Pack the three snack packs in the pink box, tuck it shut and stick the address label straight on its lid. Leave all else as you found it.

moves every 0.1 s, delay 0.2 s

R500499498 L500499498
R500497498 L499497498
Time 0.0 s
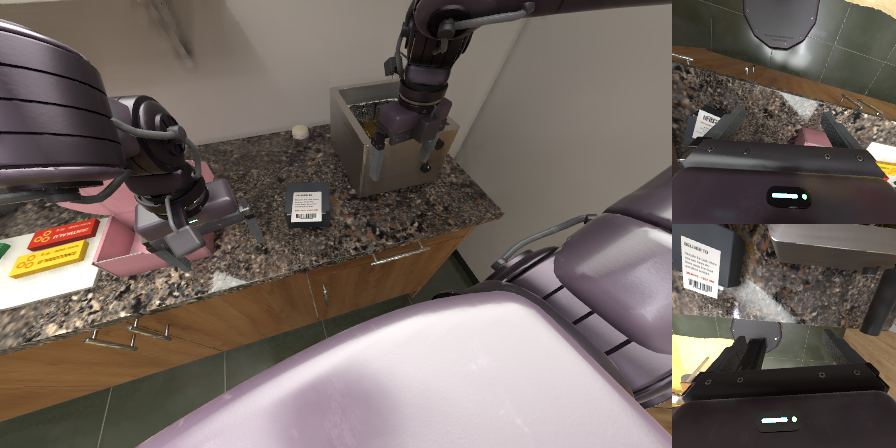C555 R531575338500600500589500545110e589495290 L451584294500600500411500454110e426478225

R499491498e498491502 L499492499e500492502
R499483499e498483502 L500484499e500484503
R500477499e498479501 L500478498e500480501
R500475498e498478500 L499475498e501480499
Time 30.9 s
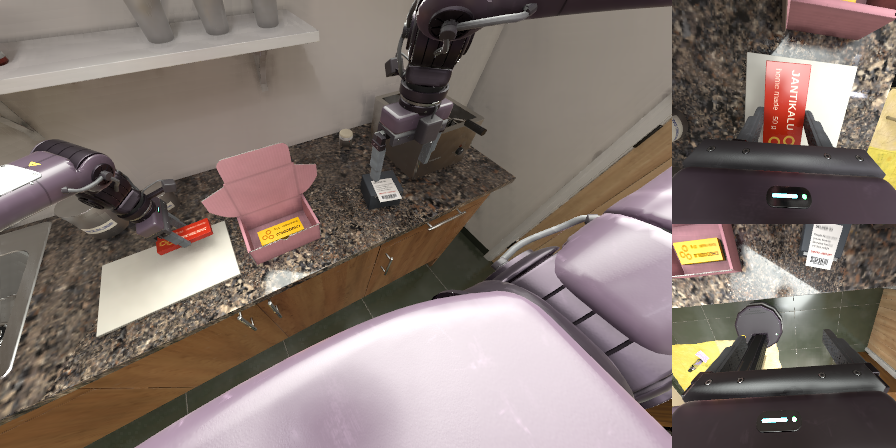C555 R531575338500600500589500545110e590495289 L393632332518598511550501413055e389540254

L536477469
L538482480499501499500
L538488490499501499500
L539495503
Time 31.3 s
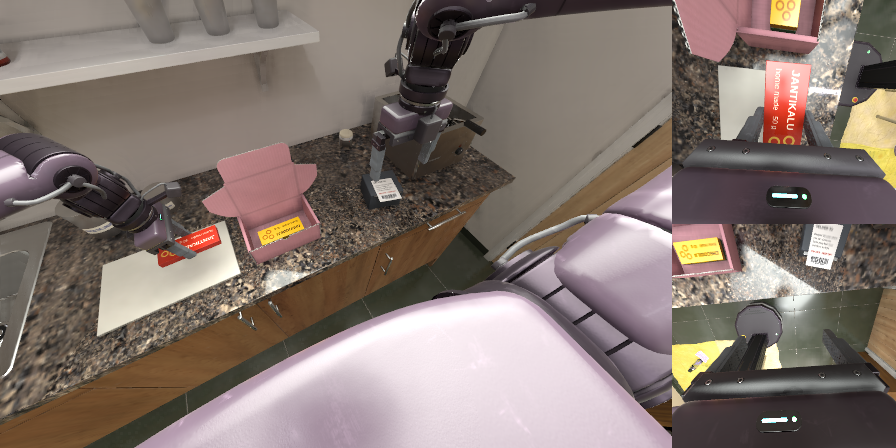C554 R531575338500600500589500545110e589495290 L409621318518598511549501413055e381534240

L540500514500501500500
L541506525
L542510532
L542511535500501499500
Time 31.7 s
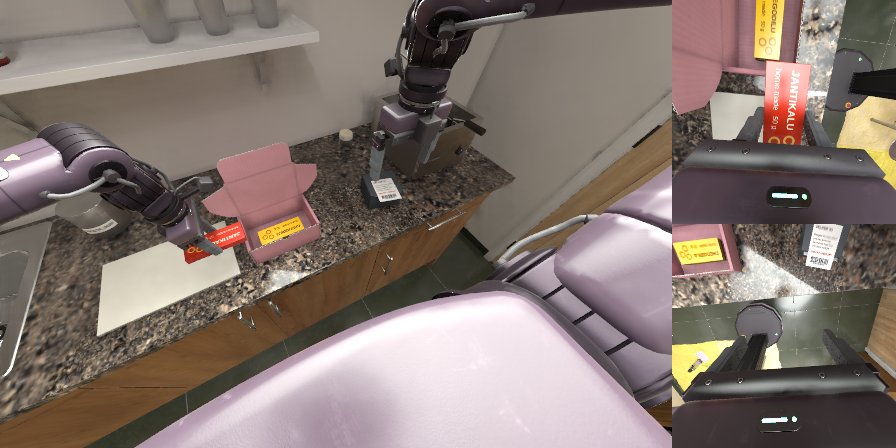C555 R531575338500600500589500545110e589495289 L426619321518598510547500412055e384533246

L542511535
L540511534501501500500
L536510531
L526507522
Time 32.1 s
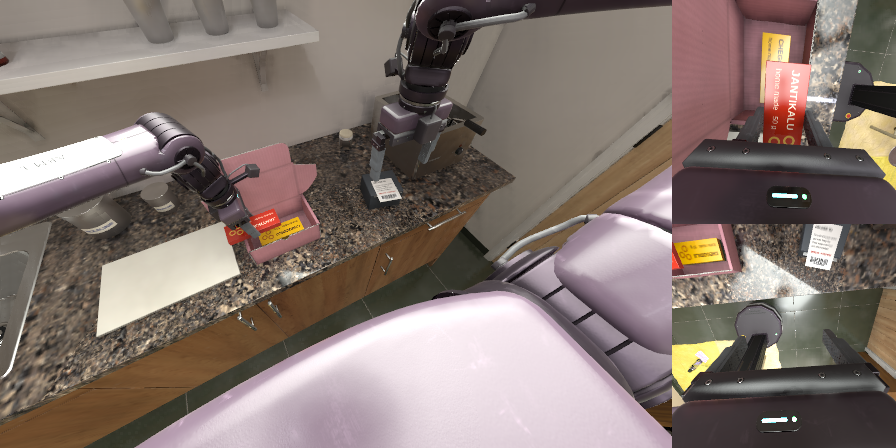C555 R531576338500600500589500545110e589495289 L445625337519598509547499411055e398537263

L516504513
L506501505
hold
hold
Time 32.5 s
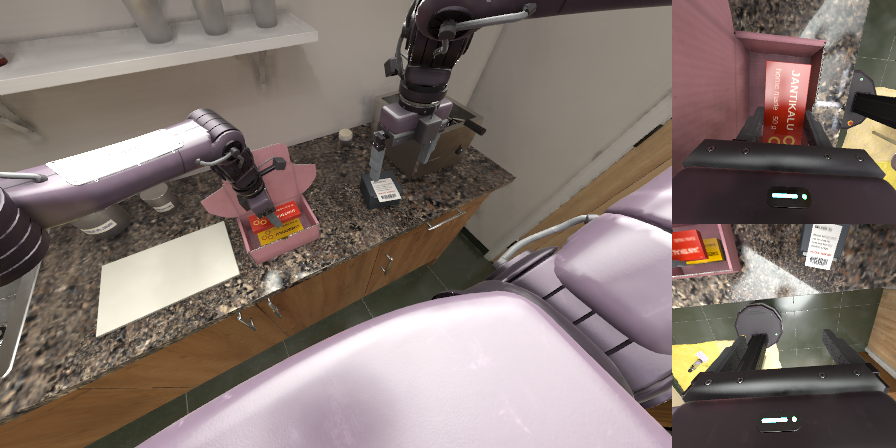C555 R531575338500600500589500545110e589495289 L455628347519598509546500411055e412540273

hold
hold
hold
L500499499
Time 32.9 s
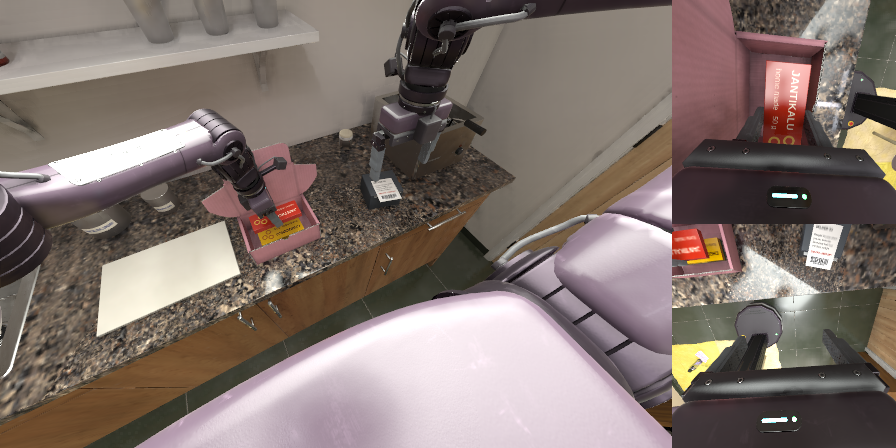C555 R531575338500600500589500545110e589495289 L455628347519598510546500411055e413540273

L499499499
L499499499
hold
hold
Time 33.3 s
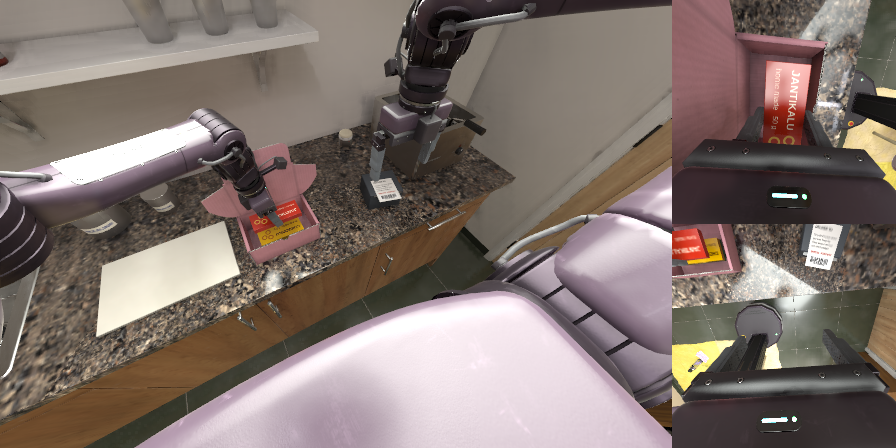C555 R531575338500600500589500545110e589495289 L455628347519598510546500411055e413540273

hold
L499505498
L499513499
L499523501
L498530502
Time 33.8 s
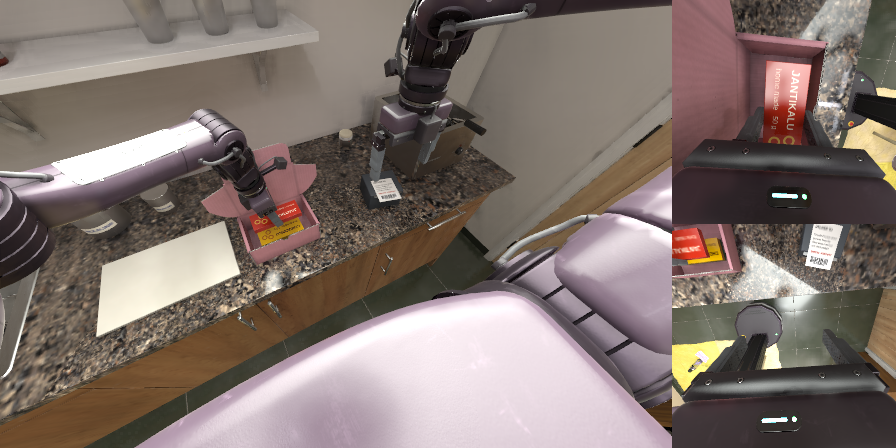C555 R531575338500600500589500545110e589495289 L455629347519598510546500411055e413541274

L499530501
L499525499
L499516498
L500509498501501500511
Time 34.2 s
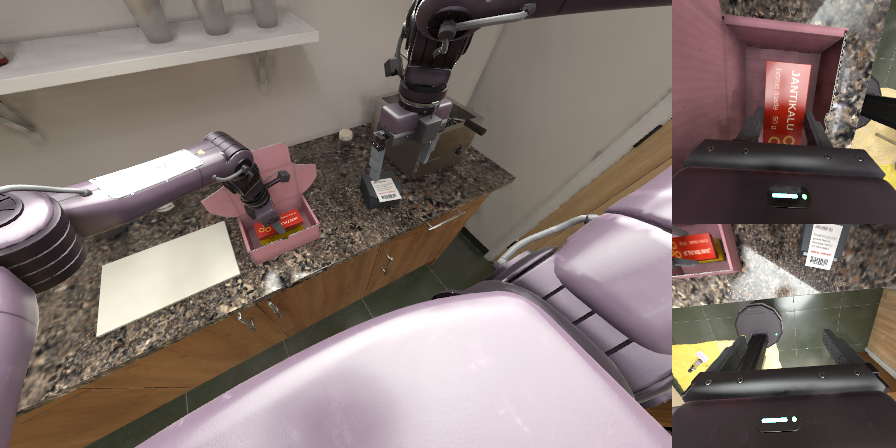C555 R531575338500600500589500545110e589495289 L455641348519598509546499411055e416548275

hold
hold
hold
hold
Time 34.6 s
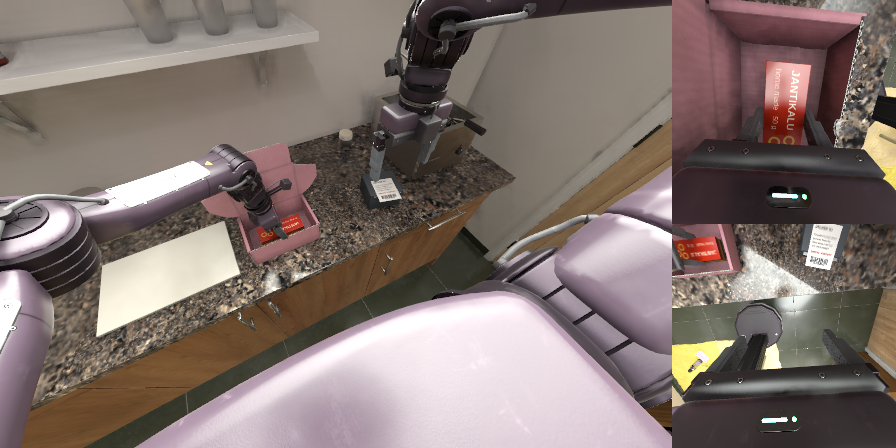C555 R531575338500600500589500545110e589495289 L455646348519598510545500411055e417551276

hold
hold
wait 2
R499499498500494500460 L499494498
R499499498500485500460 L499486498
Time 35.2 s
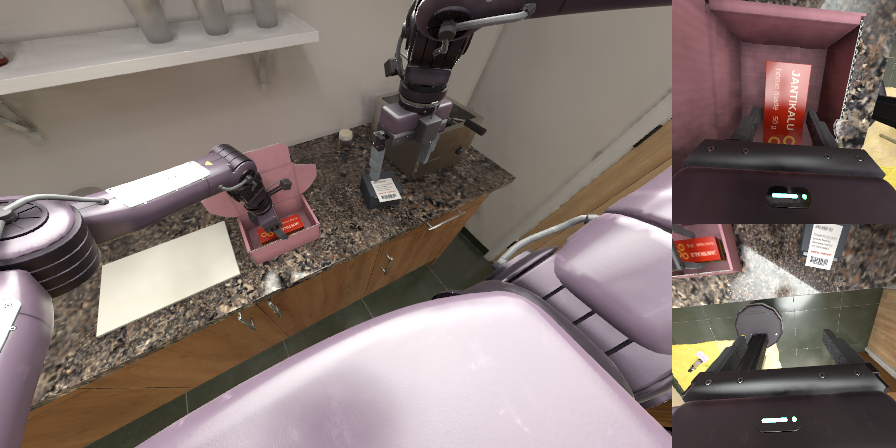C555 R531575338500600500589500545110e589495289 L455646348519598510545500411066e417551276

R500499498500473500460 L499474498
R500499498500463500500 L497465496500500500464
R500499498501457500500 L489462492
R499499498501454500500e496498500 L481463486501500498500
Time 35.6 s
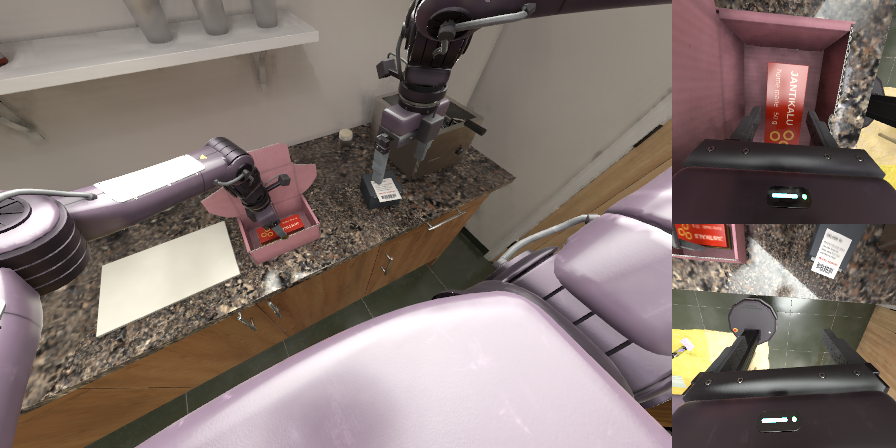C555 R531575338500600499580500560110e588494288 L454642348519598510545500411066e415547275

R499499498500454500500e498501503 L470466480501500497500
R499499498500454500460 L462469476501500497500
R499499498500453500460e497499503 L459470474501500496500
R500499498501453500460e499502505 L459471473502500496500
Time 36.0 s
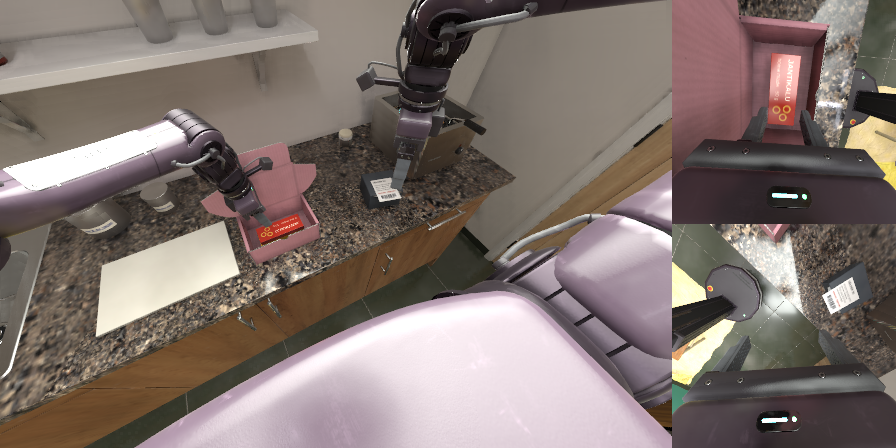C555 R530575338500600500517500599092e587493287 L446624343521597511545501411039e404538268

R501499499501453500460 L460471475502501496500
R501499498500453500500e496499502 L462473479501501496500e481487471
R500499498500453500500e498501505 L464478493501500497500
R500500499500453500500 L467485510501500497500
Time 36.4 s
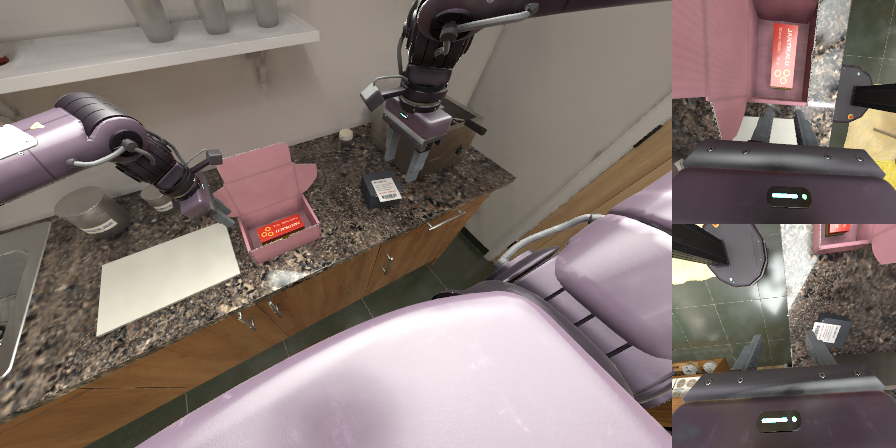C555 R531575338500600500448500585055e588492287 L428611333526595514545501411030e389532251

R500500500500453500500e497499502 L472492527501500497500
R501500500500453500500e499502504 L477497536502500497500
R501500500500455500500 L484499531
R501499499500459500500 L491499519501500499500
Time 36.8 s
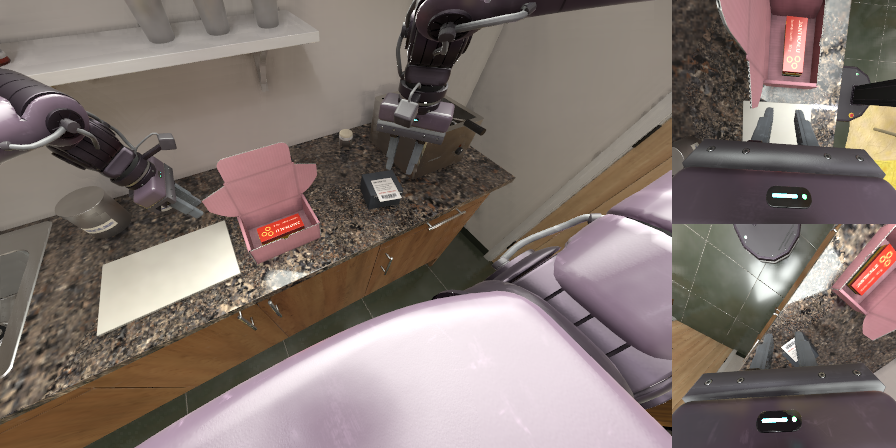C554 R531575338500600500404500529030e588493288 L414604337531594516545500411030e388529250

R501498497501470500500e499500502 L496498507
R499498496501481501500e503506508
R499499497500491500500e500504508
hold
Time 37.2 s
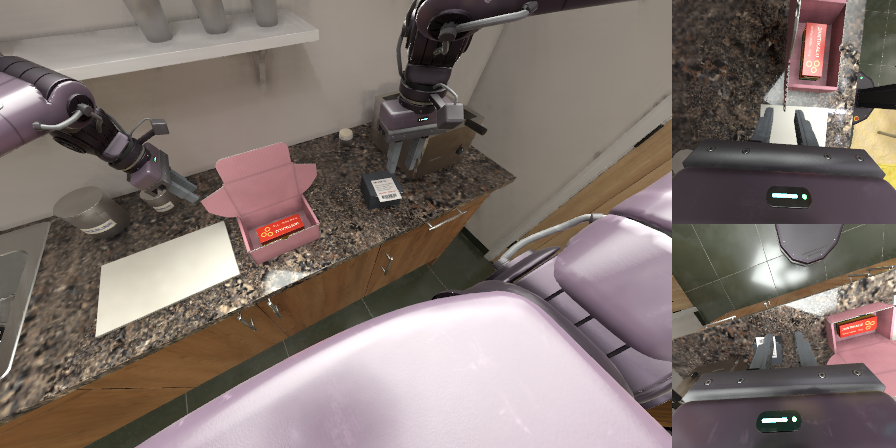C555 R531575338500600500405500470030e588492286 L408604346534593517545500411030e395529257

R500500499500500500500
hold
hold
hold
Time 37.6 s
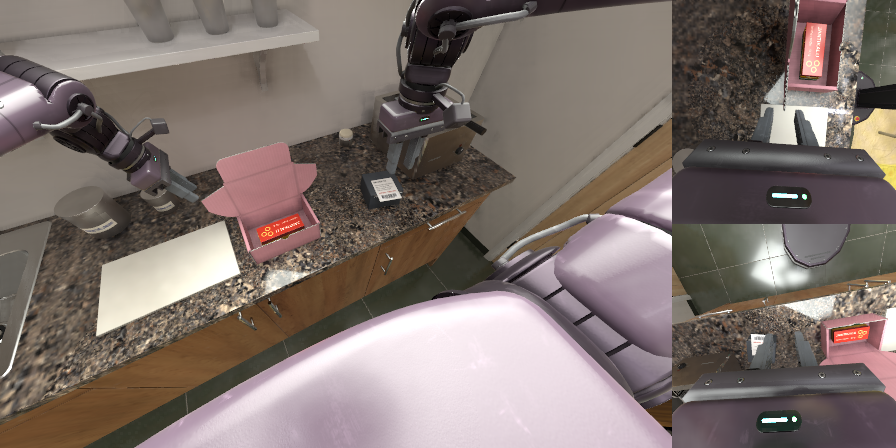C555 R531575338500600500407500462030e588494288 L408603346533593517545501411030e395529258

R500498497
R500498496 L500499497
hold
hold
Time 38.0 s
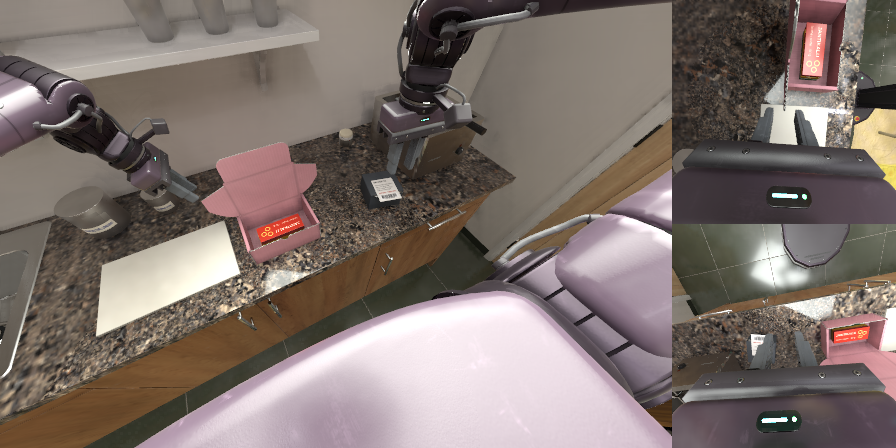C555 R531575338500600500407500462030e589494288 L408603346533593517545501411030e395529258

hold
L501500498
R501498500500500501500
R503498501500500502500
R506497503500501504500
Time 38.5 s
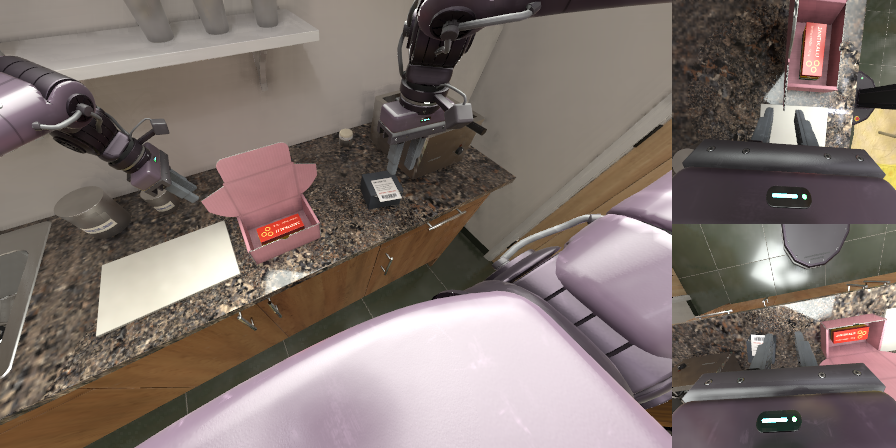C555 R531575337500600500407500462030e589494287 L409603346533593517545501411030e395529258

R508497504500501505500e507504497
R509497506500501506500e508505496
R510497507500501508500e511508497
R511497508500501509500e514511497
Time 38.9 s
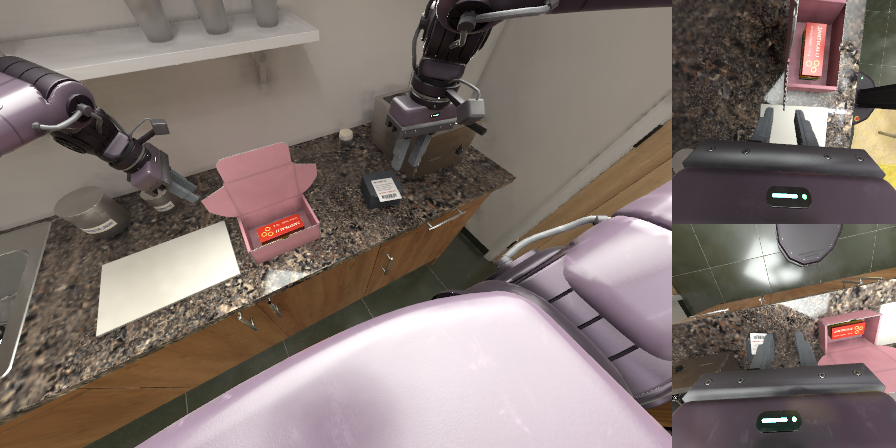C555 R534574340493600500407494463030e592496286 L409604346533593517545501411030e395529258

R512498509500501510500e515514496
R513500509500500512500e517518496
R514501509500500513500e518520496
R513503509500499513500
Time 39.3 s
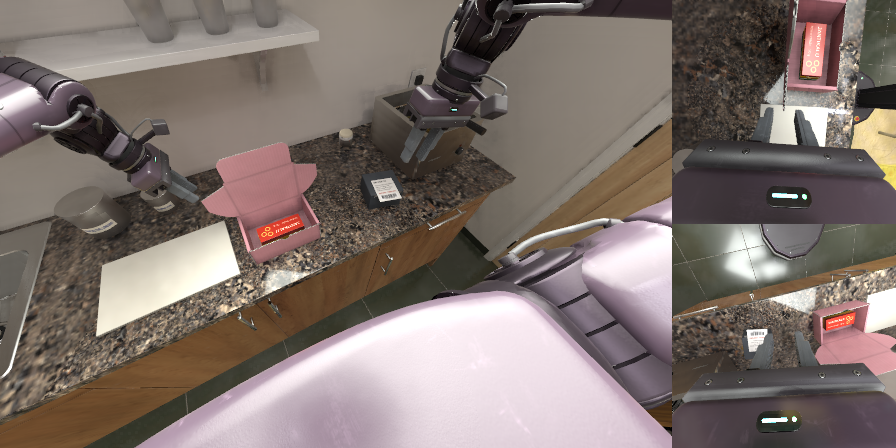C555 R539573344478598499409479465030e599501283 L409604346533593517545501411030e395529258

R511506509501498514500
R508509510501497515500
R505512509501496516500
R501515508502495516500e514535506
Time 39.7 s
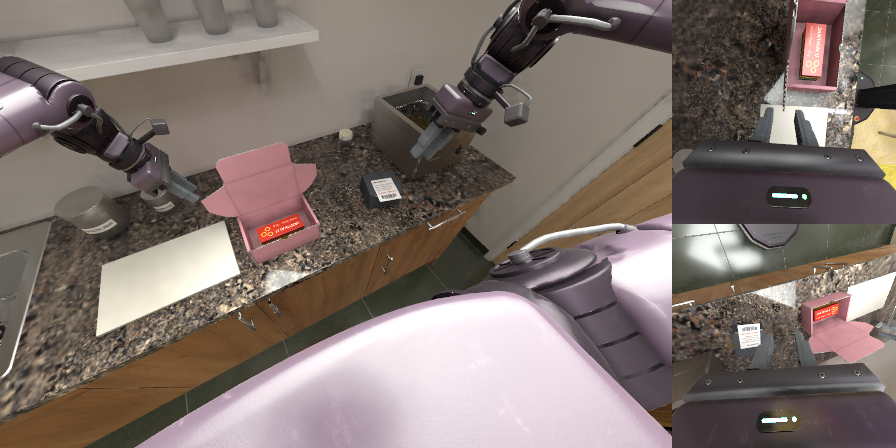C555 R544576349457590499416460462030e608512281 L408604346533593517545501411030e395530258

R497518508503494516500e512539509
R492520508503492516500e507539514
R486521507503491516500e503537517
R479522506504490515500e499536520
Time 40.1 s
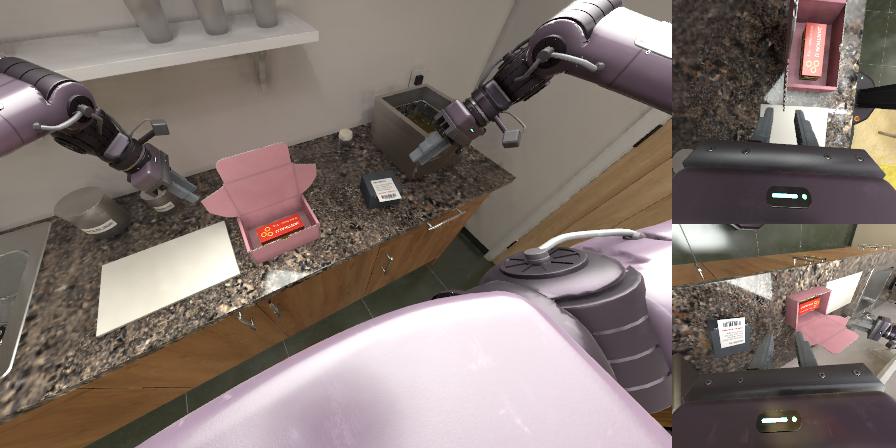C555 R544583354436577497433442454030e614526282 L408604346533593517545501411030e394530258

R474522505506489514500e495535522
R469521504506488513500e491531525
R465520503507487511500
R464521501507486509500
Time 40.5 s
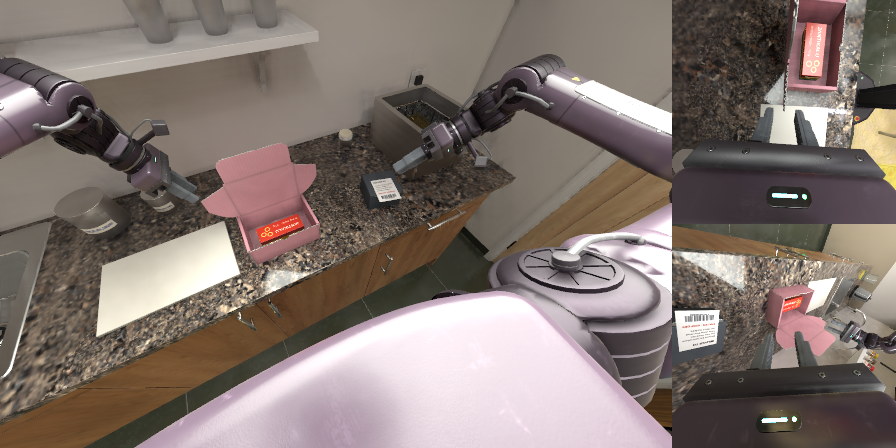C555 R534593357421561489456433441030e614542289 L408604346533593517545501411030e394530258

R462517501509485508500e480519532
R462515500510485507500e478511531
R461513500512484506500e475506533
R464513499512484504500e472502530
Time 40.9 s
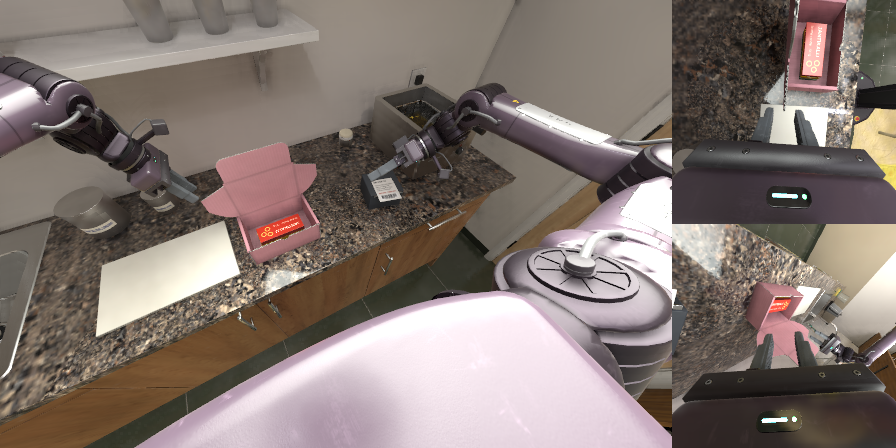C555 R519602359417551478480436426030e608552300 L408604346533593517545501411030e394530257

R469511500512485502500e472495528
R473508501513485501500e471492526
R477506503514486500500e472489523
R482505505514487498500e472484520
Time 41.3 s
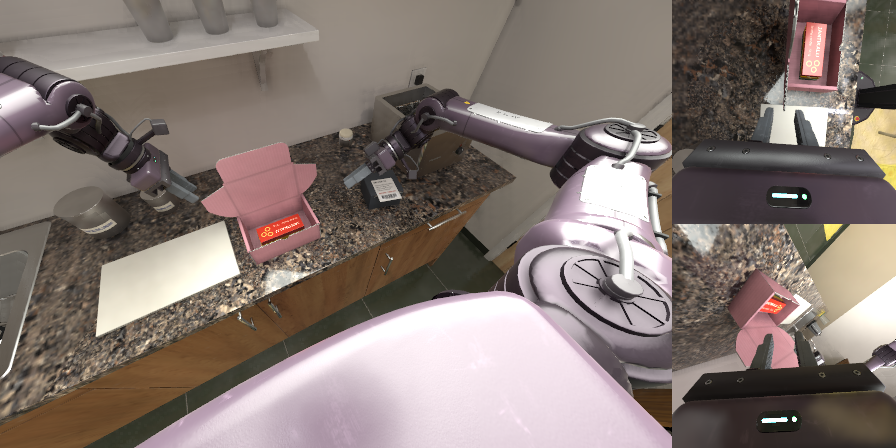C555 R504607360421552467504450413030e597552313 L408604346533593517545501411030e395529257

R487503507514487497500e472481519
R491500509514488497500e473481515
R494498511514489496500e475481513
R497497512514490496500e478481510
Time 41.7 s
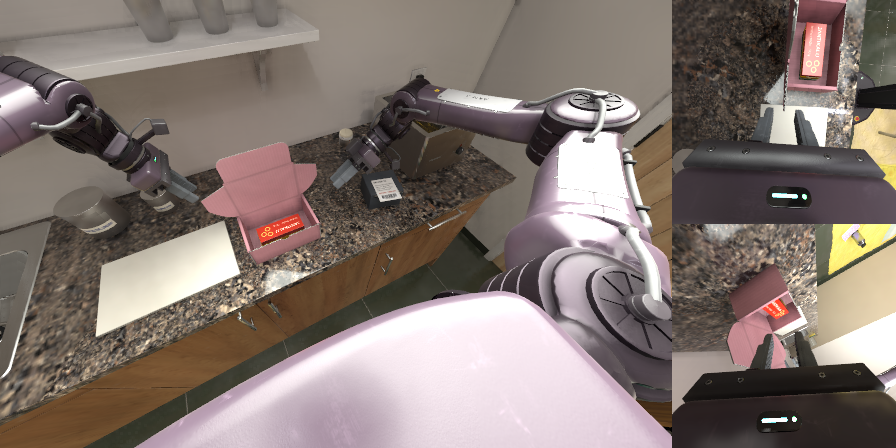C555 R496609363430561463522469407030e587545321 L409603346533593517545501411030e395529257

R500495513513491496500e478479507
R502494513512492496500e480481506
R503492513511493496500e482482504
R504492512509494496500e484483503
